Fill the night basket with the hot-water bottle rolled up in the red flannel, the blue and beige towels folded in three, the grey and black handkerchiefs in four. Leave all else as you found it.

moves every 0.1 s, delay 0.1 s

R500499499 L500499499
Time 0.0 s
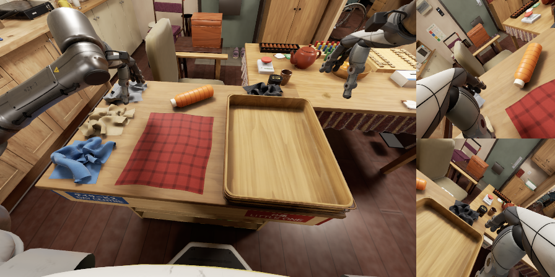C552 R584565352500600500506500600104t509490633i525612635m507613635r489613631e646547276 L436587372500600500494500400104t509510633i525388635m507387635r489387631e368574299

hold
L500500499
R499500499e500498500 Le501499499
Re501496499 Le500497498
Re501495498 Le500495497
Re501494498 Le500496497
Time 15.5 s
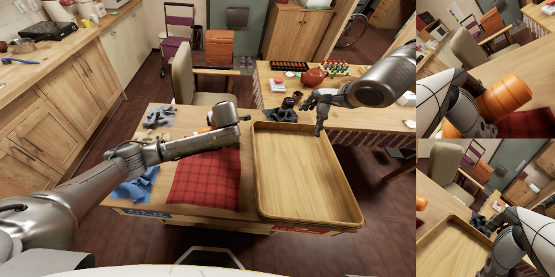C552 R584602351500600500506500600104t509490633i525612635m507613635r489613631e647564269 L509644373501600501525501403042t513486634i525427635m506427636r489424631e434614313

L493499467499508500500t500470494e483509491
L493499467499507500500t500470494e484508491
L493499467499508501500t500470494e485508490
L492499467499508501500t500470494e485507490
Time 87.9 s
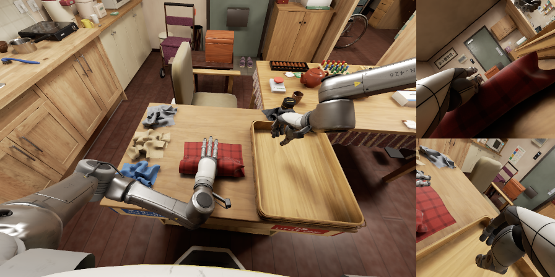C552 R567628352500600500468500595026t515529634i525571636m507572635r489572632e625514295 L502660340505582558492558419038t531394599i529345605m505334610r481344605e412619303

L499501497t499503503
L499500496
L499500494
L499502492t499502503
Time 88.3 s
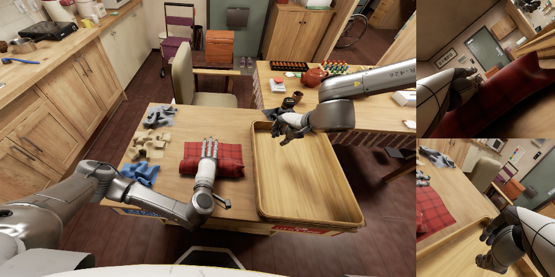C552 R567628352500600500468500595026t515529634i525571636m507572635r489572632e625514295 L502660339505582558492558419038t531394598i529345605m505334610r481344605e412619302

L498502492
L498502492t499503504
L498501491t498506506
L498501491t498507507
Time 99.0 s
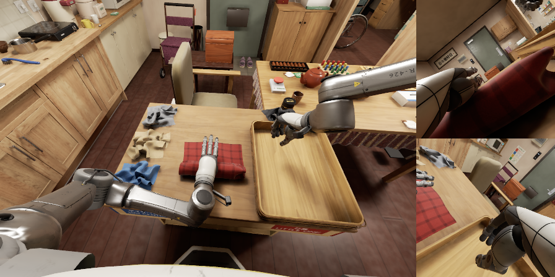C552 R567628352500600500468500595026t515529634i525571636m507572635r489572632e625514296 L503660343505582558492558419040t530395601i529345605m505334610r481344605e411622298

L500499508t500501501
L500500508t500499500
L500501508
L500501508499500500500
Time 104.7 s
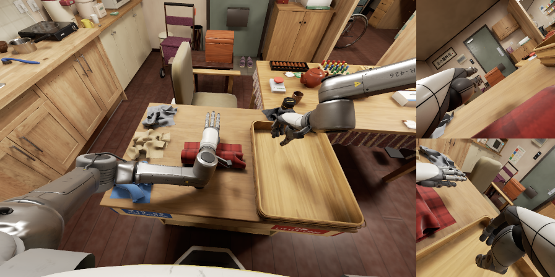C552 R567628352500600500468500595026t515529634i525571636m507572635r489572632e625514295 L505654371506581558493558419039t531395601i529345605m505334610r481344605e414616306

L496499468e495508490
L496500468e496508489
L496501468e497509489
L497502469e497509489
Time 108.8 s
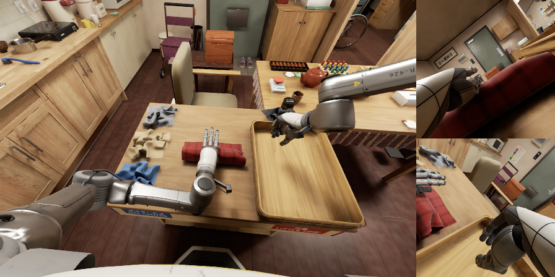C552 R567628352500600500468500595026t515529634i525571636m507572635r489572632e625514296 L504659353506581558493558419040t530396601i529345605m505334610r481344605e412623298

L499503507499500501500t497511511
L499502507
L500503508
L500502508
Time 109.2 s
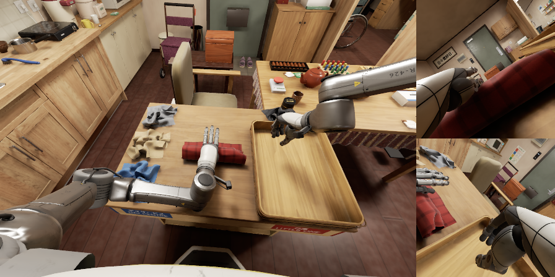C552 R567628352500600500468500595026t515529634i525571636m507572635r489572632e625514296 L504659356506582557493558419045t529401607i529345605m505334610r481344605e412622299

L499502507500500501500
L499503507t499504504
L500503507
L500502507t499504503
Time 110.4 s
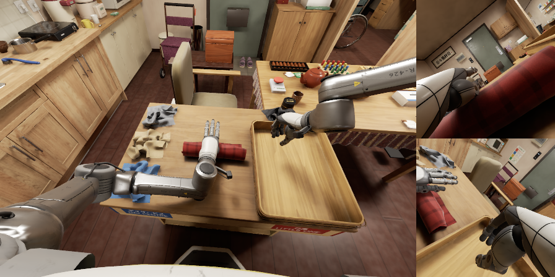C552 R567628352500600500468500595026t515529634i525571636m507572635r489572632e625514296 L505658364505582556492557418042t530398604i529345605m505334610r481344605e414620302

hold
L499501500
hold
Lt500501501
L499501499
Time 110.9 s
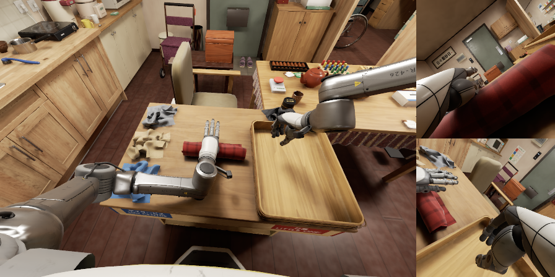C552 R567628352500600500468500595026t515529634i525571636m507572635r489572632e625514295 L505658365505582557492557418042t530398604i529345605m505334610r481344605e414620302

L499501500t500500501
L499502501
L500502503t500498498
L500501504
L500502505t501497497
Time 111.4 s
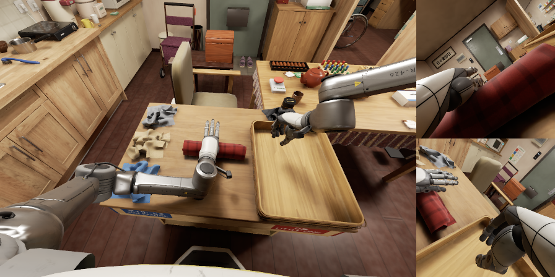C552 R567628352500600500468500595026t515529634i525571636m507572635r489572632e625514295 L505659366505582557492557418042t530397603i529345605m505334610r481344605e414620301

L500503506
L500504507t500499499
L500504508t500499499
L500503508t500500499
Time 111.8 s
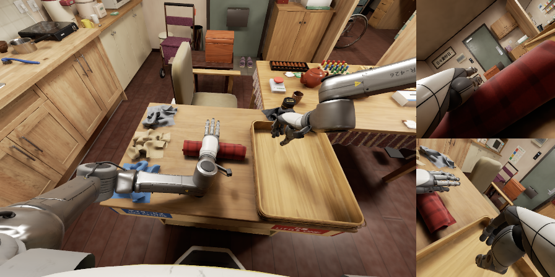C552 R567628352500600500468500595026t515529634i525571636m507572635r489572632e625514296 L505660369505582557492557418038t531394599i529345605m505334610r481344605e415620303

L500503508
L499503508t499502502
L499505507t499505506
L499504507t498506508
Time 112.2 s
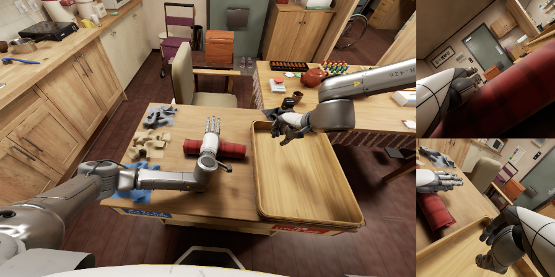C552 R567628352500600500468500595026t515529634i525571636m507572635r489572632e625514296 L506660372506583556492556418035t532391595i529345605m505334610r481344605e416619304

L499504507t498507509
L499503507
L499502506t499505505
L499502507
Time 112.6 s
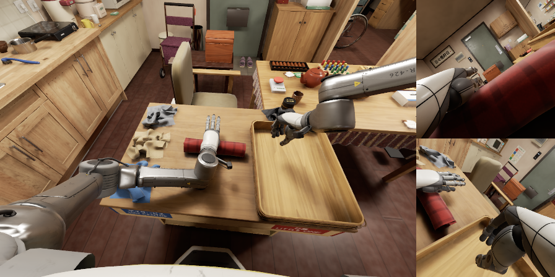C552 R567628352500600500468500595026t515529634i525571636m507572635r489572632e625514295 L506660375505583556492556418040t530396602i529345605m505334610r481344605e417619305

L499503507t499503503
L499504508
L499504508
L499503507t499502503
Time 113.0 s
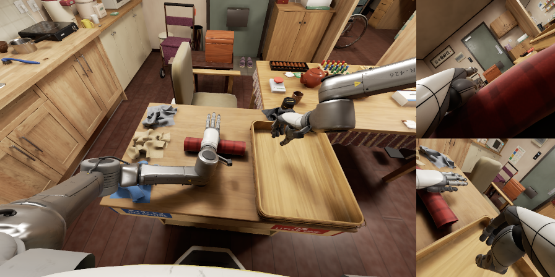C552 R567628352500600500468500595026t515529634i525571636m507572635r489572632e625514296 L506660379505583556492556418042t530398603i529345605m505334610r481344605e418618306

L499503507
L499502507
L500502506t500499499
L500502506502500500500t500498498
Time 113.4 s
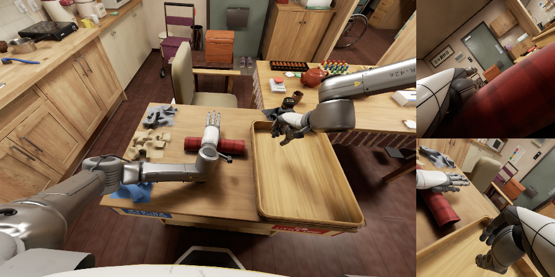C552 R567628352500600500468500595026t515529634i525571636m507572635r489572632e625514295 L507661382505583556492556418043t530399605i529345605m505334610r481344605e419618306

L499502507t501498498
L499502507
L499503507t500499498
L499503507t500499498
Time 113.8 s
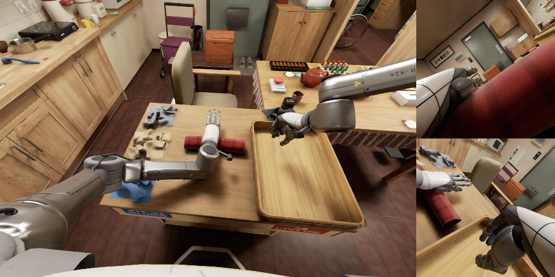C552 R567628352500600500468500595026t515529634i525571636m507572635r489572632e625514295 L507661385505583556492556418041t530396602i529345605m505334610r481344605e420617307

L499503506
L499503504
L499502503
Lt500500501
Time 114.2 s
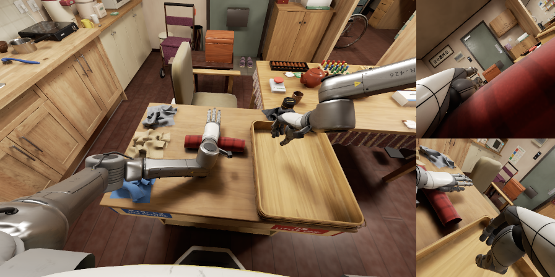C552 R567628352500600500468500595026t515529634i525571636m507572635r489572632e625514295 L507661387505583555492556417039t531395600i529345605m505334610r481344605e421617308

hold
hold
hold
L499498499
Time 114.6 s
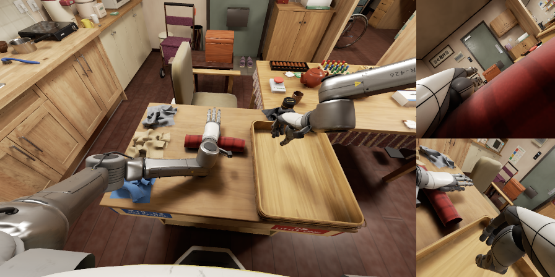C552 R567628352500600500468500595026t515529634i525571636m507572635r489572632e625514295 L507661388505583556492556418039t531395601i529345605m505334610r481344605e421617308

L499494499
L499490498
L498486497
L498482497
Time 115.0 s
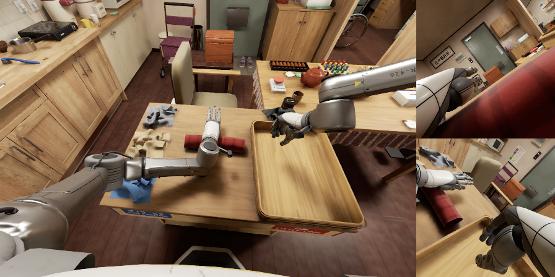C552 R567628352500600500468500595026t515529634i525571636m507572635r489572632e625513295 L507657387505582557492557418039t530395601i529345605m505334610r481344605e420616308

L497481496500501500500e494492505
L495481495498501500500e491490506
L493481494497501500500e491491505
L492482494497500500500e490492504
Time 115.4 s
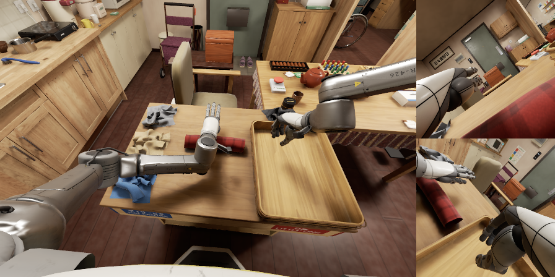C552 R567628352500600500468500595026t515529634i525571636m507572635r489572632e625514295 L505650385506583555491555417039t530395601i529345605m505334610r481344605e416613310

L491484494496500500500
L491487494496501501500
L493490494496501501500
L494492496
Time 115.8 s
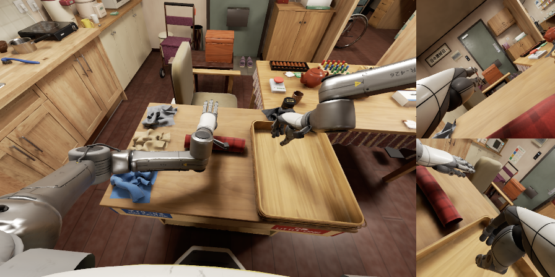C552 R567628352500600500468500595026t515529634i525571636m507572635r489572632e625514295 L502644383505587550490550414039t530395601i529345605m505334610r481344605e412610311

L495494497498500500500
hold
hold
hold
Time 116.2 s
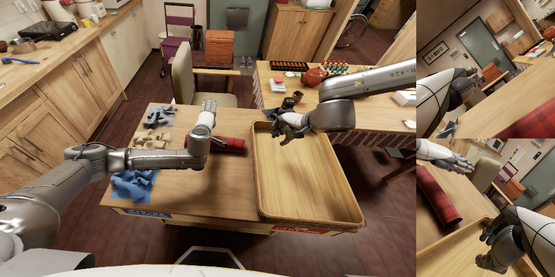C552 R567628352500600500468500595026t515529634i525571636m507572635r489572632e625514295 L501643382505587548490549413039t530395601i529345605m505334610r481344605e410609311

R496499500500501500500t500497500i500503500m500503500r500504500 L495497497499500500500
R492499501t499494500i500507500m500506500r500507500 L489493494498501501500
R488499501500502500500t499491500i500510500m500509500r500510500 L484491492497502501500
R485499502500503500500t498490500i500511500m500510500r500510500 L481489491495502500500
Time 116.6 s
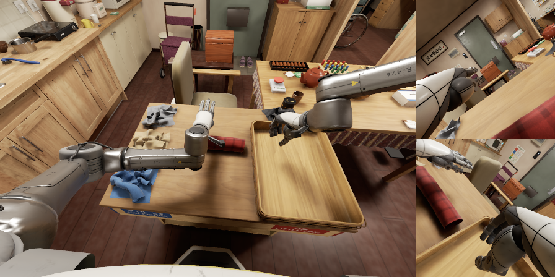C552 R564628352499600500470500595038t514524634i525578636m507578635r489579632e624514297 L497641380505589546488546412039t530395601i529345605m505334610r481344605e406607310

R482500503500504499500t498489499i500511499m500511500r500510500 L476487489494502500500e475484499
R479500505501504499500t498489499i500510499m500511500r500510500 L473485487494502501500e471480498
R478500505501504500500t498489500i500510500m500511500r500511500 L472485485493502502500
R478500505500504500500t498489500i500510500m500511500r500511500 L472485485493503501500
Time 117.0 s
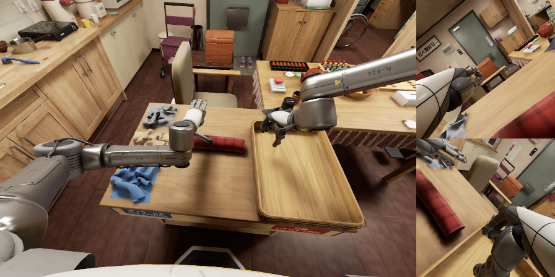C552 R556628354500600500476500597066t512510634i525592635m507592635r489593632e619517303 L487635374506593537485537408039t530395601i529345605m505334610r481344605e394600308

R477500505500505500500t498489500i500511500m500511500r500511500 L472486485493503501500
R476500505501505500500t498490500i500511500m500510500r500510500 L471487485494502501500e472477492
R476500505501504500500t499492500i500508500m500508500r500508500 L472488485494502502500
R475501506500504500500 L472488485493503502500
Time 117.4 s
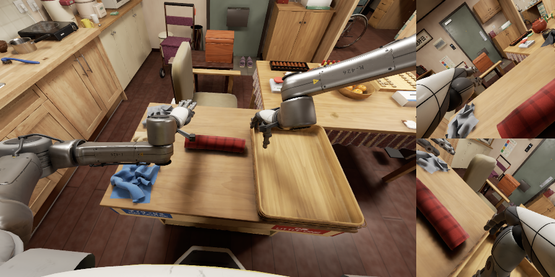C552 R546628357500600500483500598094t510496634i525606635m507606635r489606632e612520310 L474630368505596528481529406039t530395601i529345605m505334610r481344605e381591304

R475501506500505500500 L472488485493503501500
R474501506500506500500e473505518 L471489484494502501500
R473501507501505500500 L471490484494502502500
R473502507501505500500 L472490484494502502500
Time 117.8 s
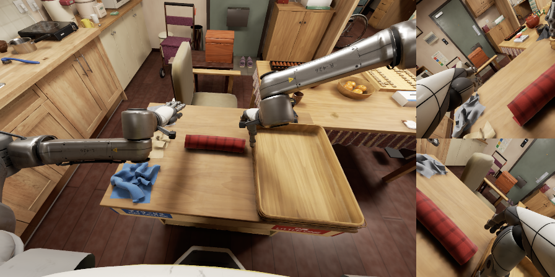C552 R535629360500600500490500600097t509495634i525607635m507608635r489608632e601522317 L462626361504598519477519405039t530395601i529345605m505334610r481344605e370580297

R473505507500506500500 L472490484494503502500
R472505507500505500500 L472491484494503502500e478469481
R471506508501505500500 L472491484494502501500e480468480
R471506508501506500500 L473492484495502501500e482469479
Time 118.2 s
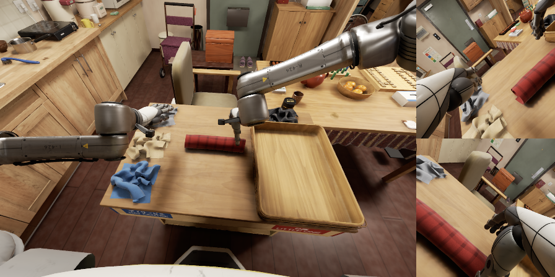C552 R522632364500600500499500600097t509495634i525607635m507608635r489608632e588526324 L449622354503599510473510404039t530395601i529345605m505334610r481344605e360567288

R472507508500506500500 L474493484495502502500
R473507507500505501500 L475493484495502502500
R477506506501504501500 L479494486496502501500
R482505505501504500500 L483496489497501501500
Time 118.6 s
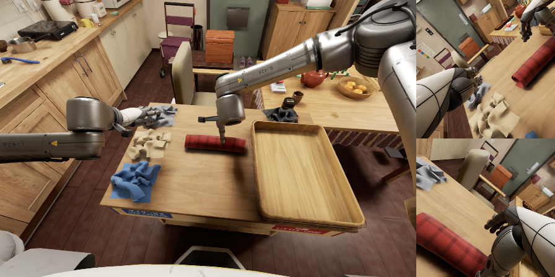C552 R510635368500600500507500600097t509495634i525607635m507608635r489608632e577531328 L439620347501600503469504405039t530395601i529345605m505334610r481344605e354554278

R487504503501503500500 L488497492497501501500
R490502502 L492497494
R495500501500501500500 L497498496
hold
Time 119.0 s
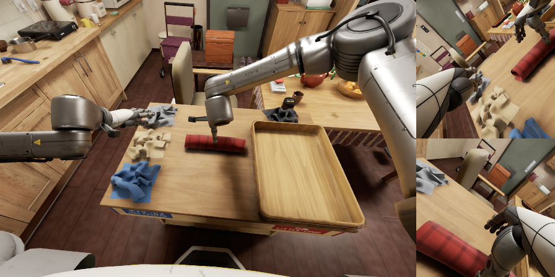C552 R505636369501600500510500599097t509495634i525607635m507608635r489608632e572534329 L434619344500600501468501405039t530395601i529345605m505334610r481344605e352550274

L501499499
hold
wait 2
R502499499
R503499499 L502499498
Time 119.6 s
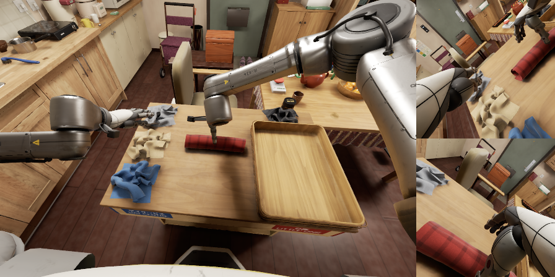C552 R506636369501600500510500599097t509495634i525607635m507608635r489608632e572533329 L434619344500600501468501405039t530395601i529345605m505334610r481344605e352550274

hold
hold
hold
R500503498
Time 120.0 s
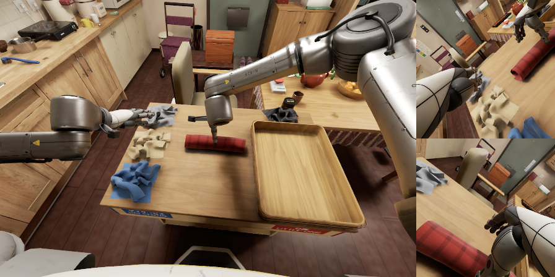C552 R506636369500600500510500599097t509495634i525607635m507608635r489608632e572533329 L435619344500600501468501405039t530395601i529345605m505334610r481344605e352550274

R500507497
R500511497501499501500
R500514497
R500518497
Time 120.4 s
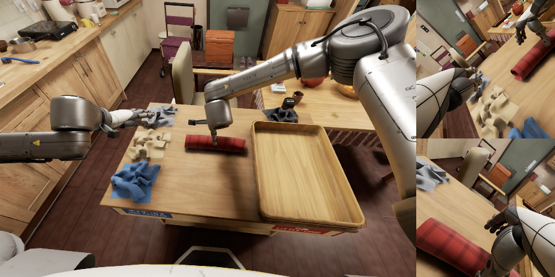C552 R505641368500600500509500600097t509495634i525607635m507608635r489608632e571537330 L435619344500600501468501405039t530395601i529345605m505334610r481344605e352550274

R500521497
R501521498
R501519499
R501517498
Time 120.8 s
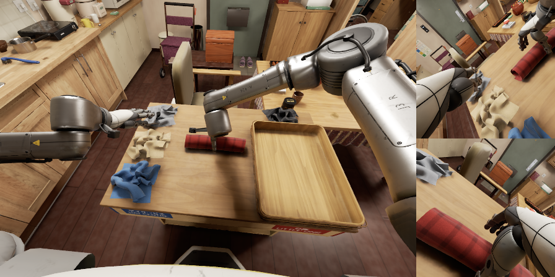C552 R505650368500600500510500600097t509495634i525607635m507608635r489608632e569544330 L435619344500600501468501405039t530395601i529345605m505334610r481344605e352550274

R501513499 L501499499
R501510499
R501507499
hold
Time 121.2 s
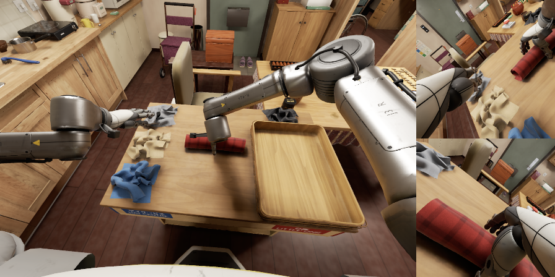C552 R505655368500600500509500600097t509495634i525607635m507608635r489608632e568548330 L435619344500600501468501405039t530395601i529345605m505334610r481344605e352550274

hold
hold
Rt500503500i500496500m500496500r500498499
Rt501504500i500494500m500495500r500497499
Rt501504500i500495500m500495500r500496500
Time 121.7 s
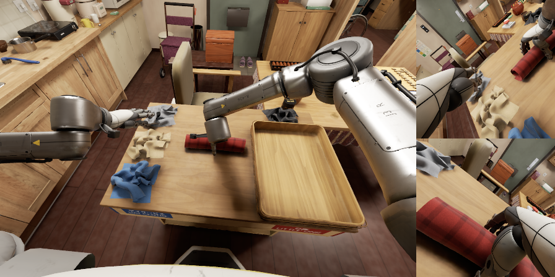C552 R505656368500600501509500600090t510498634i525603635m507604635r489606631e568548330 L435619344500600501468501405039t530395601i529345605m505334610r481344605e352550274

Rt501504500i500495500m500495500r500494500
Rt501504500i500495500m500495500r500494500
Rt501504500i500495500m500495500r500495500
Rt501504500i500495500m500495500r500495500
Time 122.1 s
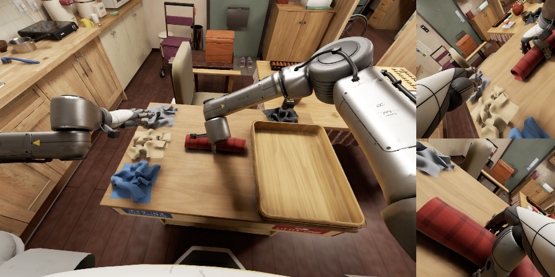C552 R505656368500600501509500600078t511503634i525597635m507598635r489599631e568548330 L435619344500600501468501405039t530395601i529345605m505334610r481344605e352550274

Rt501504500i500495500m500495500r500495500
Rt501504500i500495500m500495500r500495500
Rt501504500i500495500m500495500r500495500
Rt501504500i500495500m500495500r500495500
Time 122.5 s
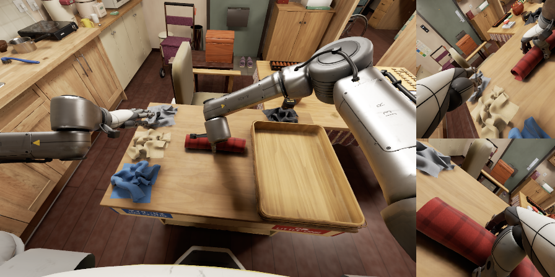C552 R505656368500600501509500600067t512508634i525590635m507592635r489593631e568548330 L435619344500600501468501405039t530395601i529345605m505334610r481344605e352550274

Rt501504500i500495500m500495500r500495500
Rt501505500i500495500m500495500r500495500
Rt501505500i500495500m500495500r500495500
Rt501505500i500495500m500495500r500495500
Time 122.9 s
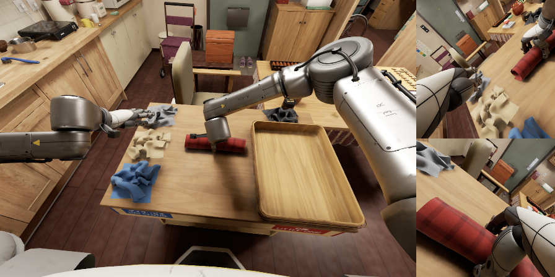C552 R505656368500600501509500600056t512513634i525585635m507585635r489586631e568548330 L435619344500600501468501405039t530395601i529345605m505334610r481344605e352550274

Rt501505500i500495500m500495500r500495500
Ri500495500m500495500r500495500
Rt500501500i500495500m500494500r500495500
Rt500501500i500494500m500494500r500495500
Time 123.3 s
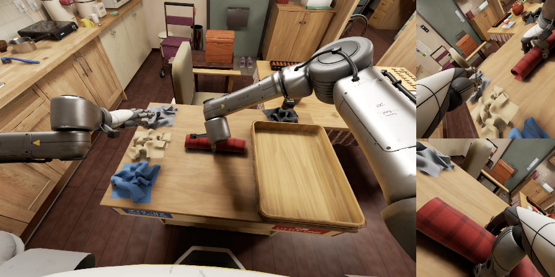C552 R505656368500600500509500600053t512512634i525582636m507581636r489583631e568548330 L435619344500600501468501405039t530395601i529345605m505334610r481344605e352550274

Ri500494500m500494500r500495500
Rt500502500i500494500m500493499r500495500
Ri500493500m500493499r500494500
Rt500502500i500493499m500493499r500494500
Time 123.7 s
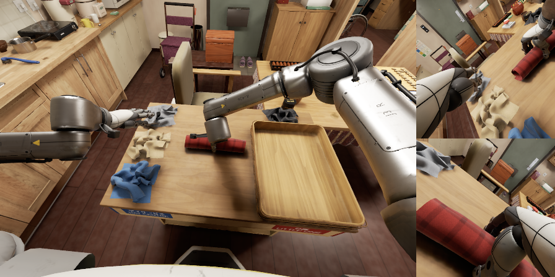C552 R505656368500600501509499600053t512508634i525577636m507576636r489578632e568548330 L435619344500600501468501405039t530395601i529345605m505334610r481344605e352550274

Rt500502500i500492499m500493499r500494499
Ri500492499m500493499r500493499
Rt501503500m500493499
Ri499493499m500493499r500494500
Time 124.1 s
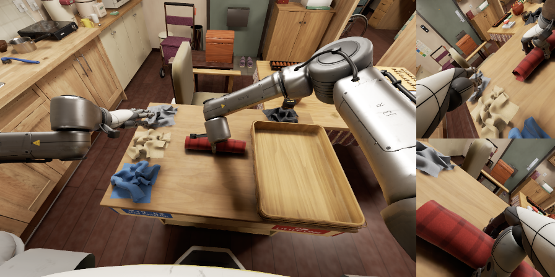C552 R505656368500600501509499600052t511503634i526572636m507572636r489574632e568548330 L435619344500600501468501405039t530395601i529345605m505334610r481344605e352550274

Rt501504500i499498499m499493499r500494500
Rt501510500i499494498m499496498r500491499
Rt502522500i499488497m499493497r500494498
Rt502533497i498483495m500490496r500492497
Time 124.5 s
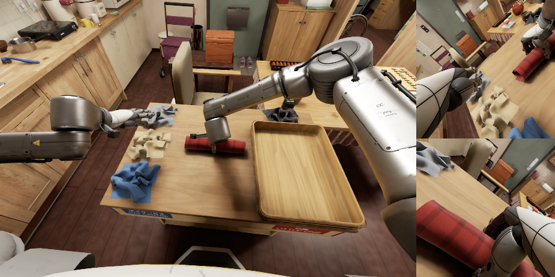C552 R505656368500600501509499600052t511503634i525571636m506571636r489572633e568548330 L435619344500600501468501405039t530395601i529345605m505334610r481344605e352550274

R500499499t503536496i498482494m500490496
Rt503535496r500493498
Rt503535496i498481494r500493498
Rt503535496m500489496
Rt503535496
Rt503535496
R501497499t503535496m499489496
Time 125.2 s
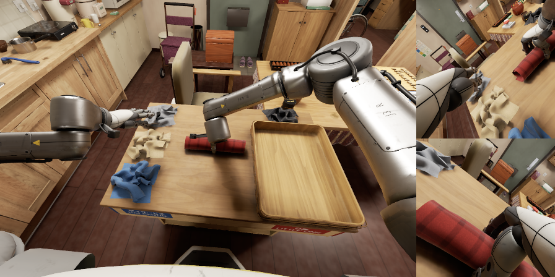C552 R505656368500600500509500600051t511504634i525571636m507571636r489573632e568548330 L435619344500600501468501405039t530395601i529345605m505334610r481344605e352550274

R501494499t503535496
R501490499t503535496r500493498
R501485499499500500500t503535496
R501481499t503535496
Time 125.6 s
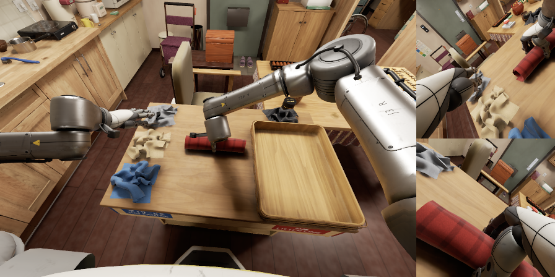C552 R505653368500600500510500600051t511505634i525572636m507571636r489573632e569546330 L435619344500600501468501405039t530395601i529345605m505334610r481344605e352550273

R501477499t503535496
R502477500t503535496
R504477500t503535496e504482498
R506479500t503535496
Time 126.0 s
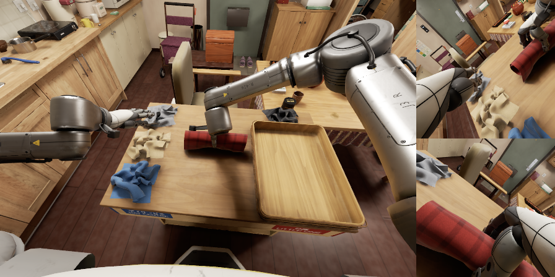C552 R506644368500600500509500600051t511505634i525572636m507571636r489573632e571538330 L435619344500600501468501405039t530395601i529345605m505334610r481344605e352550274

R507480500t503535496
R508482499t503535496
R507484499t503535496
R506488500t503535496
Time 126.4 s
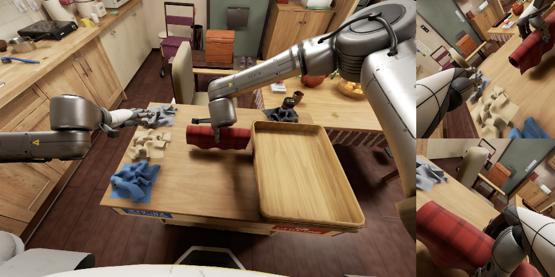C552 R509637368500600500509500600051t511505634i525572636m507571636r489573632e574533328 L435619344500600501468501405039t530395601i529345605m505334610r481344605e352550274

R505491500t503535496
R503494499t503535496
Rt503535496
R501497499t503535496
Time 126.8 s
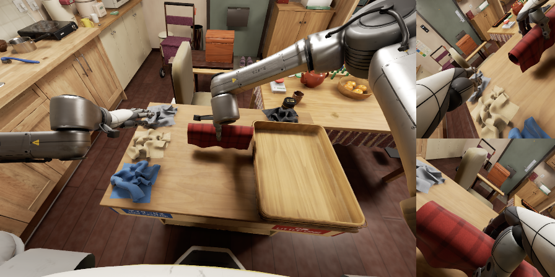C552 R510635369500600500509500600051t511505634i525572636m507571636r489573632e576531328 L435619344500600501468501405039t530395601i529345605m505334610r481344605e352550274

Rt503535496
Rt503535496
Rt503535496
Rt503535496
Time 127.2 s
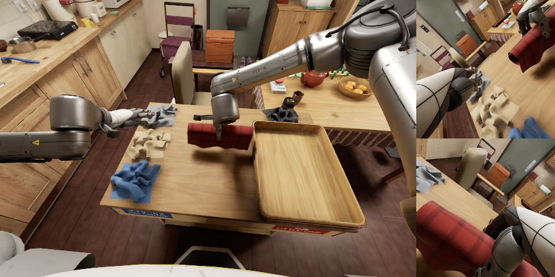C552 R510635369500600500509500600051t511505634i525572636m507571636r489573632e576531328 L435619344500600501468501405039t530395601i529345605m505334610r481344605e352550274

Rt503535496
Rt503535496
Rt503535496
Rt503535496
